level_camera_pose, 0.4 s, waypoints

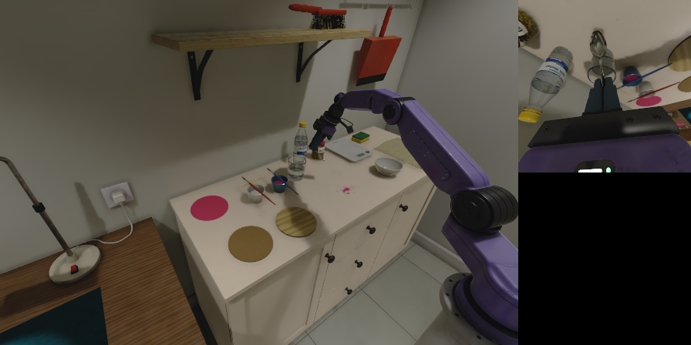R 227 472 907, -36 93 11, -3 11 -99, 7. Camera 646, 0 55 83, 100 0 0
R557618477464593511497511401007

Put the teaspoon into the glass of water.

R540610483440578517474501404006
